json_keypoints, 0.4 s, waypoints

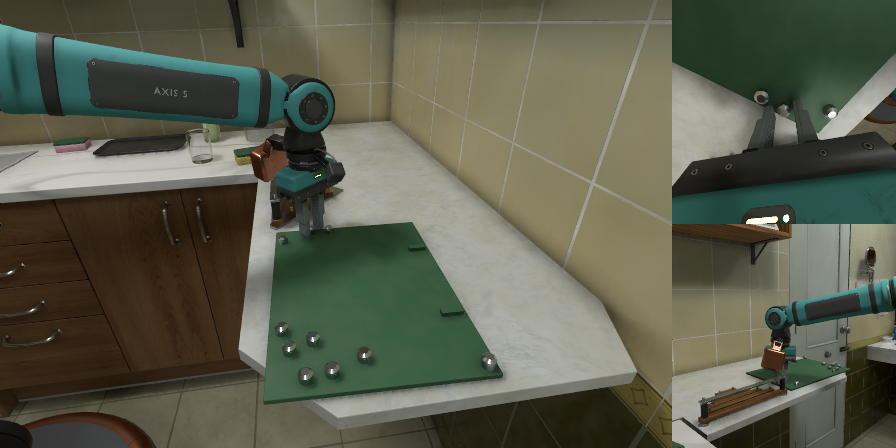R 686 -41 934, 0 0 -100, -95 -31 0, 26. Camera 424 -580 1270, 44 75 -49, 85 -52 -3
{"arm": {"points": [686.2, -40.9, 1053.7, 708.1, -33.8, 933.7, 664.7, -47.8, 933.6]}}

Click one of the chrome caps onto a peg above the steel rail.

{"arm": {"points": [687.4, -41.5, 1057.7, 695.9, -37.7, 937.6, 676.9, -43.9, 937.7]}}
